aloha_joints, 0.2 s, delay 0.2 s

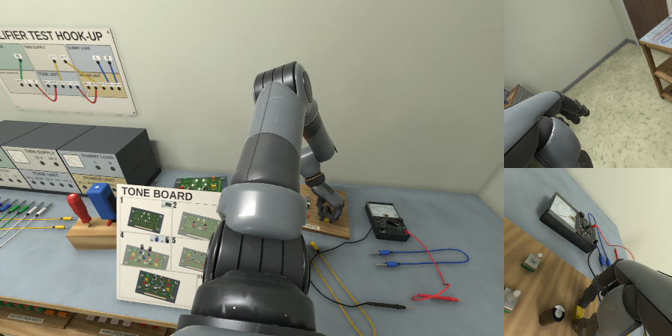R joints 8 117 -123 81 -19 58 -73, -131 -624 32, 4 22 -97, -91 41 5, 4, tips 17 31 123, 25 61 125, 6 44 69, -13 41 62. L joints 55 74 -22 121 72 -96 51, 556 242 384, 0 0 -100, -100 0 0, 96, tips 17 13 122, 29 -106 123, 6 -107 125, -18 -107 121. Torso joints 686. Base. Head -83 35. Camera 61 -87 607, 10 -81 -58, -99 -12 0
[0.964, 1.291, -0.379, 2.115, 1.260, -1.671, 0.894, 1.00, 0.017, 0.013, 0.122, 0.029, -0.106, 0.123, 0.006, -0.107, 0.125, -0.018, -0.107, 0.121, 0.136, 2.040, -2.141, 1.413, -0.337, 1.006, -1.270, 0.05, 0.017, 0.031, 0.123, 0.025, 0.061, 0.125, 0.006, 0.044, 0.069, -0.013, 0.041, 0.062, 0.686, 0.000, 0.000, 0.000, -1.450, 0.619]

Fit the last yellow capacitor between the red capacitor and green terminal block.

[0.965, 1.290, -0.379, 2.115, 1.260, -1.671, 0.895, 1.00, 0.017, 0.013, 0.122, 0.029, -0.106, 0.123, 0.006, -0.107, 0.125, -0.018, -0.107, 0.121, 0.120, 2.099, -2.135, 1.541, -0.474, 0.820, -1.338, 0.00, 0.018, 0.034, 0.123, 0.025, 0.058, 0.124, 0.006, 0.044, 0.069, -0.013, 0.041, 0.062, 0.686, 0.000, 0.000, 0.000, -1.447, 0.619]
